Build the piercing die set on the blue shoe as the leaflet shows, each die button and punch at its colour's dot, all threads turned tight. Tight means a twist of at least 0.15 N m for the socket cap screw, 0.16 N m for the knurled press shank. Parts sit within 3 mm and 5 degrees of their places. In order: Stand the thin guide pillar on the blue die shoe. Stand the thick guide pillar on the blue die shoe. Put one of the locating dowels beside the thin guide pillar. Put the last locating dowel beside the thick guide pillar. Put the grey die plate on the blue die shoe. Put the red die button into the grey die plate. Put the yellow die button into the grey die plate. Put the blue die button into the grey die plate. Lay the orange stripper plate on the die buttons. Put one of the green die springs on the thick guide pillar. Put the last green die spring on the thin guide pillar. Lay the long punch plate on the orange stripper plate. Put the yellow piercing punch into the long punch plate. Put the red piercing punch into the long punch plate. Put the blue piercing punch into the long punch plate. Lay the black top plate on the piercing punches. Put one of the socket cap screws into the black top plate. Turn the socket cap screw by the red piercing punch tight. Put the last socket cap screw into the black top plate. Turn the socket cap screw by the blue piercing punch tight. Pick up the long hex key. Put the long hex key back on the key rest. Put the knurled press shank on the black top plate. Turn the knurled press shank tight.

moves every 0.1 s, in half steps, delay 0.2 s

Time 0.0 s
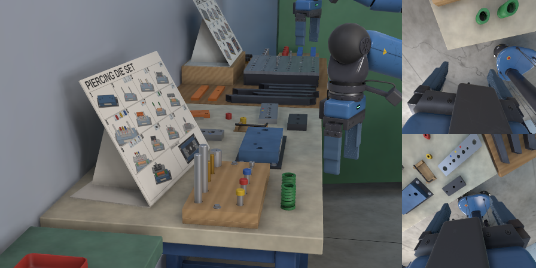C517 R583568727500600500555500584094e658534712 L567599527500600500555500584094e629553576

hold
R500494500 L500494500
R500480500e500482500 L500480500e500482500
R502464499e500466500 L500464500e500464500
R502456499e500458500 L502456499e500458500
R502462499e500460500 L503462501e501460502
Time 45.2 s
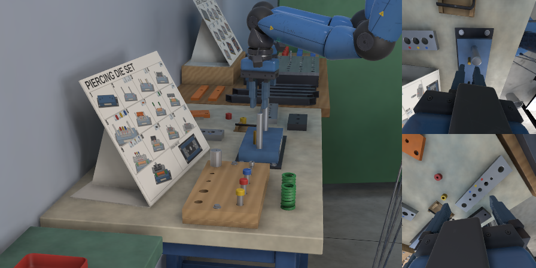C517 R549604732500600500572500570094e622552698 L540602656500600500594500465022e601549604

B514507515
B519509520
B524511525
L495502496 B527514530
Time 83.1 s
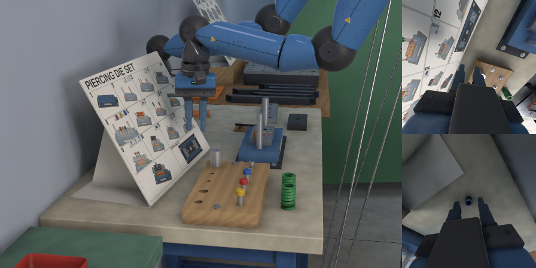C517 R472623674500600500424500565042e549545667 L497602603500600500600500494022e570549571

R500512500
hold
hold
R500498500500500500460
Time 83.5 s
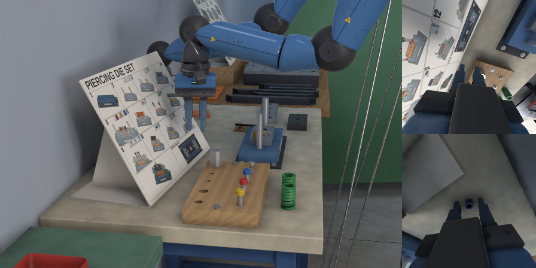C517 R472627674500600500424500565042e548545667 L497602603500600500600500494022e570549571

R500498500500500500460
R500500500500500500460
R500500500500500500465
hold
hold
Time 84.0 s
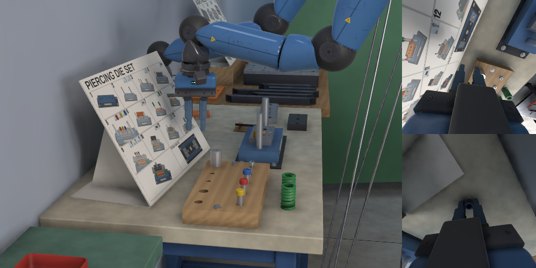C517 R472627674500600500424500565019e548545667 L497602603500600500600500494022e570549571

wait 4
R504476500
R513452499497498499500
R535448496495498496500
R555454491494498494500
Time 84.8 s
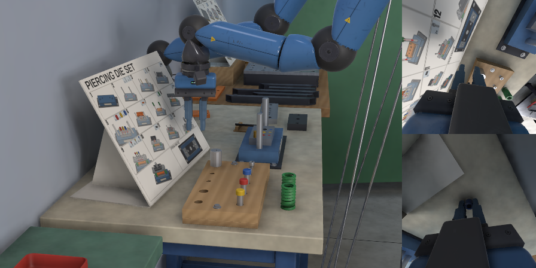C517 R472625674500600500424500565019e549545667 L497602603500600500600500494022e570549571

R577462485493494492500
R594468479494490490500
R604476471498486489500
R604480464504482491500
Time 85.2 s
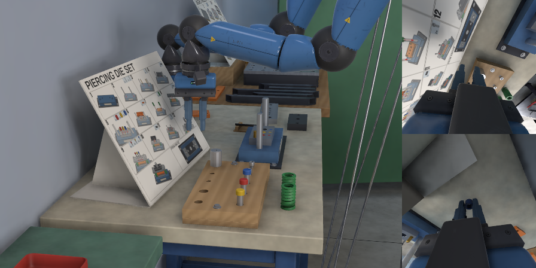C517 R483614672503600496423505563019e561551666 L497602603500600500600500494022e570549571

R604484459509478492500
R602486456513476495500
R599488455514474496500
R599490455515472498500
